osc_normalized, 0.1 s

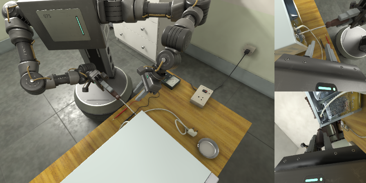R 423 242 254, 69 72 1, -12 13 -98, 22. L 454 367 267, 21 -60 -77, -97 -24 -8, 35. Camera 821 407 801, -58 -6 -81, -3 100 -6

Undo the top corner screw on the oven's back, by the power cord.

[-0.010, -0.013, -0.003, 0.000, 0.000, 0.000, 0.78, 0.000, 0.000, 0.000, 0.000, 0.000, 0.000, 0.36]
